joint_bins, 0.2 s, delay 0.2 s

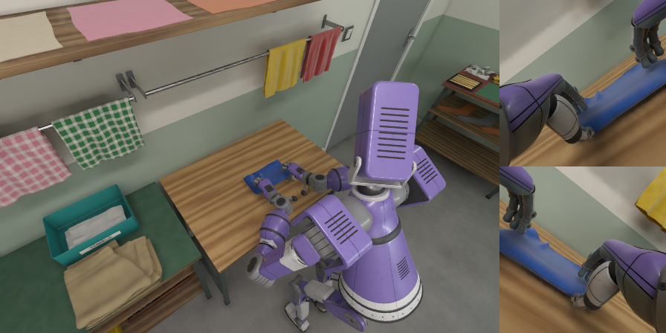R joints 53 43 -70 116 -30 -62 84, 505 -97 33, 55 5 -84, 83 8 55, 32, tips 15 23 124, 21 70 125, 4 71 125, -13 71 122. L joints 40 31 -55 114 -33 -59 69, 505 61 34, 55 -4 -83, -83 7 -55, 33, tips 15 -23 124, 21 -70 126, 4 -71 125, -12 -71 122. Torso joints 436. Base. Camera -60 556 1052, 53 -39 -75, -57 -82 2

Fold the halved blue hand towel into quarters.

128 128 128 128 128 128 128 84 127 129 129 127 127 128 128 127 128 128 127 128 128 128 128 128 128 128 128 84 128 127 128 128 128 128 128 129 128 128 129 128 128 128 128 128
